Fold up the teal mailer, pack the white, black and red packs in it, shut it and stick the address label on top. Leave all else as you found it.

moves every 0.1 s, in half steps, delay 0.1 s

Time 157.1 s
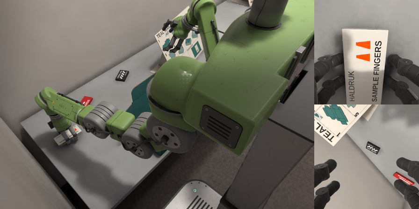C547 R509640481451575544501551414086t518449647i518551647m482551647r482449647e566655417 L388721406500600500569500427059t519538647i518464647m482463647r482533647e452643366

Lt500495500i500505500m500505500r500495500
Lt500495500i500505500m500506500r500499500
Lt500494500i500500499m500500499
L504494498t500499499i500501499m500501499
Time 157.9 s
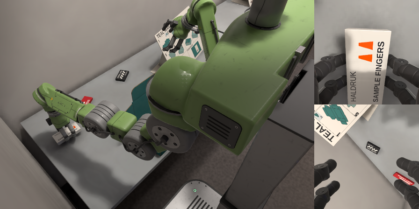C547 R508641482451576544501551414086t518449647i518551647m482551647r482449647e566655417 L389708405499600501569501427049t519533646i518467646m482467646r482532646e454641364

L558414480503500502500i500517496m500517496
L589430471503500502500e579524460
L610442465503500502500
L615444464502500504500
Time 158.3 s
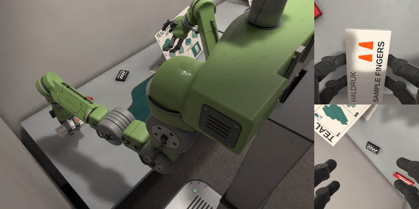C547 R509640481451576544501551414086t518449647i518551647m482551647r482449647e566655417 L404695401496600504569505427049t519532646i518467646m482467646r482532646e470645356

L618446463503500502500e596510449
L612446464503500502500e585514452
L573464478e550510473
L530486490499500497500
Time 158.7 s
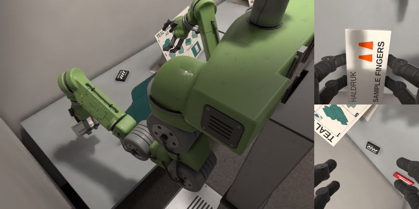C547 R509640481451575544501551414086t518449647i518551647m482551647r482449647e566655417 L425685394492599506568510428049t519532646i518467646m482467646r482532646e488648346

hold
hold
hold
hold
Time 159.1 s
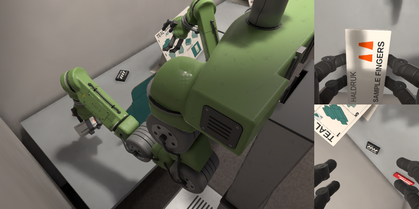C547 R508641482451576544501551414086t518449647i518551647m482551647r482449647e566655418 L425685394494600506568509428049t519532646i518467646m482467646r482532646e488648347

B497500500
B488499500
B474499500
L506496494 B460498500
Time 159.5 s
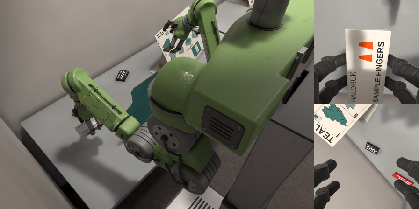C547 R513641478452576543501550414086t518449647i518551647m482551647r482449647e570655414 L429686391494600505568508427049t519532646i518467646m482467646r482532646e492648343

B449498500
B441497500
B437498500
B438497500
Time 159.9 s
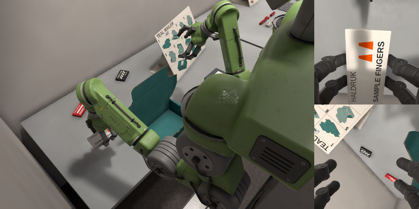C547 R531640462451575544501551414086t518449647i518551647m482551647r482449647e588655399 L447685375493600506568509428049t519532646i518467646m482467646r482532646e510648328

B444498500
B452498500
B463499500
B478499500
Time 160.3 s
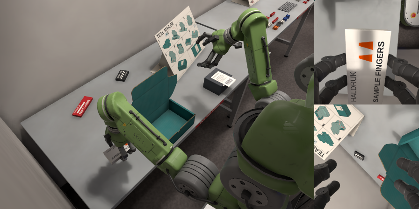C547 R548640448451575544501551414086t518449647i518551647m482551647r482449647e603655386 L464685361493600506568509428049t519532646i518467646m482467646r482532646e525648315

B491499500
hold
hold
hold
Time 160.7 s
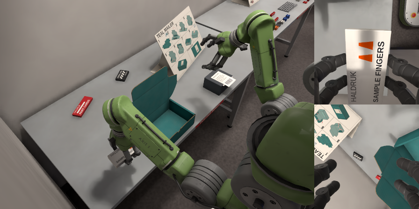C547 R548641449451576544501551414086t518449647i518551647m482551647r482449647e605655384 L464685361494600506568509428049t519532646i518467646m482467646r482532646e527648314

hold
hold
hold
hold
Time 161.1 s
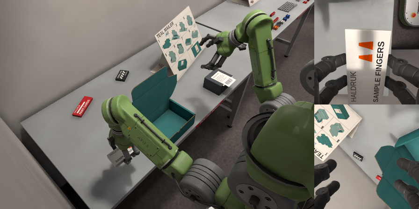C547 R548640448451575544501551414086t518449647i518551647m482551647r482449647e605655384 L465685361493600506568509428049t519532646i518467646m482467646r482532646e527648313

hold
hold
L523504543500498500500e499506516
Re499500502 L548510585498496499500e500508538
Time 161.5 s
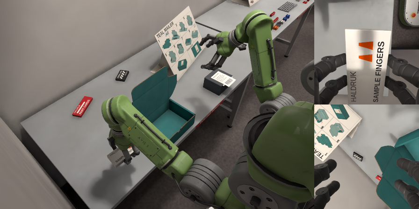C547 R547641448451576544501551414086t518449647i518551647m482551647r482449647e605655384 L467686367494600506569508428049t519532646i518467646m482467646r482532646e527648315

L565512603498496499500e503500544
L570512599499496497500e507494542
L579514588499494497500e516496534
L588514574e523498527
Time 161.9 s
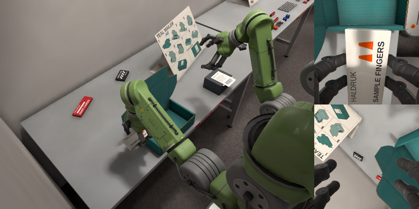C547 R548640449451575544501551414086t518449647i518551647m482551647r482449647e605655384 L482689387495600504572506431049t519532646i518467646m482467646r482532646e528648324

L600514563501496498500e530500519
L600512551499494497500e530502516
L566508530
hold
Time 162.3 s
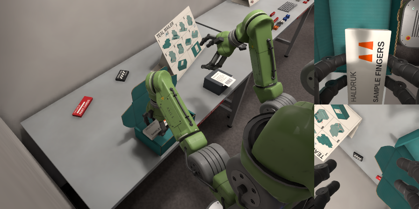C547 R548640449451575544501551414086t518449647i518551647m482551647r482449647e605655384 L498691396496600503574505433049t519532646i518467646m482467646r482532646e534648327

hold
hold
L499498497
R502498497
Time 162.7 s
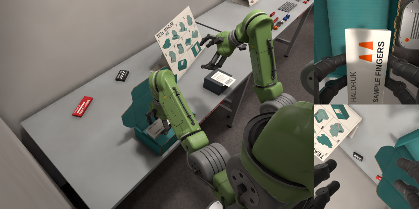C547 R548641449451576544501551414086t518449647i518551647m482551647r482449647e605655384 L498691396496600503574505433049t519532646i518467646m482467646r482532646e534648327

L505500510
L511506531502502501500
L517510548
L516512553500502500500
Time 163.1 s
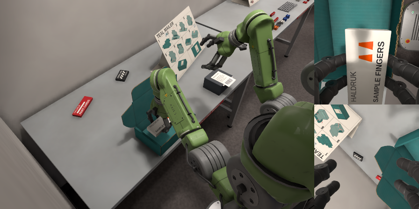C547 R548640448451575544501551414086t518449647i518551647m482551647r482449647e605655384 L500693403496600503573505432049t519532646i518467646m482467646r482532646e533648331

L516520557
L516536560503502499500
L513556551503502499500
L503576528
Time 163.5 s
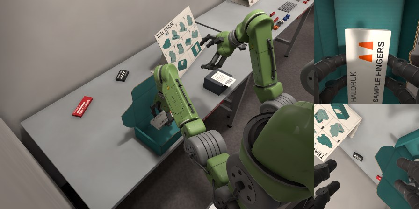C547 R548641449451576544501551414086t518449647i518551647m482551647r482449647e605655384 L503702415497600503572504431049t519532646i518467646m482467646r482532646e532648341

L496582510
L494576501
L496560500
L497546498
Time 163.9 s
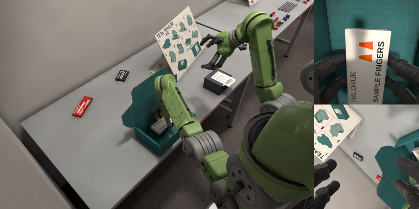C547 R548640449451575544501551414086t518449647i518551647m482551647r482449647e605655384 L502716416497600503572504431049t519532646i518467646m482467646r482532646e532653342

L499528497
L499512497
hold
hold
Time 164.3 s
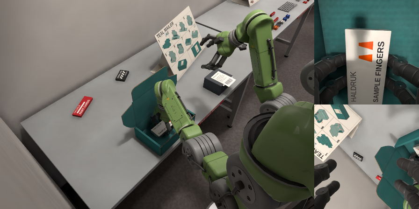C547 R548640449451575544501551414086t518449647i518551647m482551647r482449647e605655384 L502720416497600504572505431049t519532646i518467646m482467646r482532646e532655342

hold
hold
hold
L499498497
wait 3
Lt500494499i500509499m500509499r500490498
Lt500499500i500501500m500501500r500499500
Lt500501500i500499500m500499500r500501500
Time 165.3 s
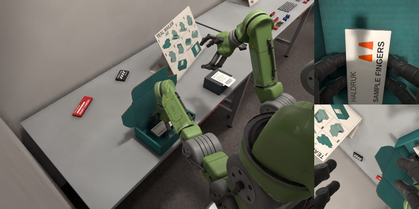C547 R548640449451575544501551414086t518449647i518551647m482551647r482449647e605655384 L501720416497600504572505431051t519533647i518466647m482465647r482533647e532655342

Lt500502500i500499500m500499500r500502500
Lt500502500i500499500m500499500r500502500
Lt500502500i500498500m500498500r500502500
Lt500508500i500492500m500492500r500509500
Lt500513500i500487500m500487500r500513500
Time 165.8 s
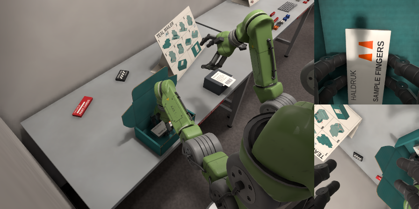C547 R548640449451575544501551414086t518449647i518551647m482551647r482449647e605655384 L501720416497600504572505431056t519536647i518464647m482464647r482535647e532655342

Lt500513500i500486500m500487500r500514500
hold
Lt500504500
Lm500496500r500503500
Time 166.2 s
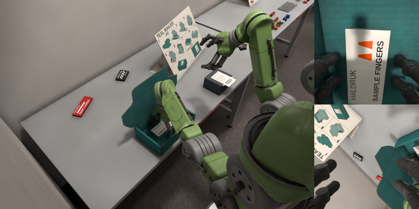C547 R548640449451575544501551414086t518449647i518551647m482551647r482449647e605655384 L502720416497600504572505431084t519550647i518450647m482451647r482549647e532655342

hold
Lr500502500
L500474496m500497499r500502500
L503430495
L504398490m500499500r500501500
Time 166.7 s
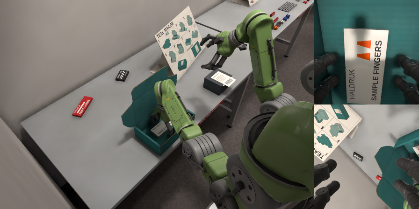C547 R548641449451576544501551414086t518449647i518551647m482551647r482449647e605655384 L502714416496600504572505431086t519551647i518449647m482448646r482552647e532653341

L501392484500498500500r500499500e499464497
Re500502500 L488406459498492499500m500501500r500499500e496472483
L468430423497484498500
L451452394497476498500
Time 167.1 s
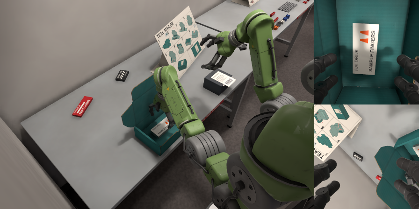C547 R548640449451575544501551414086t518449647i518551647m482551647r482449647e605655384 L499695408496600504576505435086t519551647i518449647m482448646r482551647e532647336

L439462379497472498500
L431470381496472495500
L421480389496472495500e483500456
L408494402495470497500e473508471
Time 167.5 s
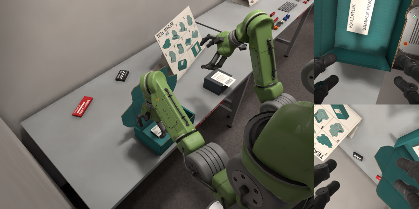C547 R548640448451575544501551414086t518449647i518551647m482551647r482449647e605655384 L485688384498600503587503451086t519551647i518449647m482449646r482551647e530646322

L395504415497470498500
L385512420497470498500
L380516424497470498500
L405514440497478501500
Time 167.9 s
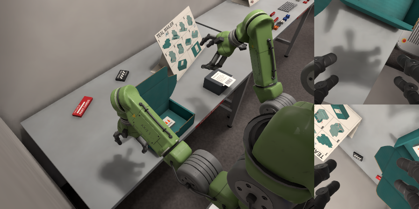C547 R548640449451575544501551414086t518449647i518551647m482551647r482449647e605656385 L462691367501600501596500471086t519551647i518449647m482449646r482551647e520646320

L452506467499488502500
hold
hold
hold
